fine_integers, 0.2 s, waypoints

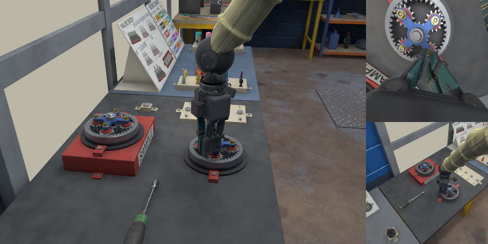R 644 -197 70, 1 2 -100, -77 64 1, 9. Base. Camera 456 475 509, 32 -82 -47, -93 -36 0
64420,-19685,7000,-13227,28365,197,944,0,0,0

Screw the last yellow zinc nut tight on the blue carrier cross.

64952,-20604,7175,-5417,30823,16,0,-3,2,-5
